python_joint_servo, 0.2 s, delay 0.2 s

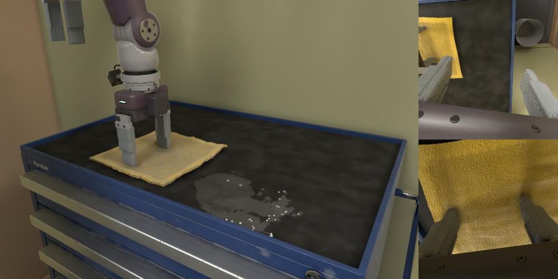R joints -6 49 33 77 -1 21 82, 472 -147 19, 0 0 -100, 97 26 0, 84. L joints -24 29 5 109 0 38 24, 413 30 226, 0 0 -100, 0 100 0, 94. Torso joints 926. Camera 167 -679 274, 61 70 -36, 75 -66 -1
right.servo_j([-0.105, 0.849, 0.575, 1.347, -0.013, 0.367, 1.425])
right.gripper.move(0.084)
left.servo_j([-0.425, 0.498, 0.080, 1.901, -0.001, 0.664, 0.426])
left.gripper.move(0.094)
torso.move(0.926)

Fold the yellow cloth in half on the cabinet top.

right.servo_j([-0.051, 0.811, 0.601, 1.395, 0.013, 0.335, 1.347])
left.servo_j([-0.425, 0.497, 0.080, 1.902, 0.000, 0.663, 0.426])
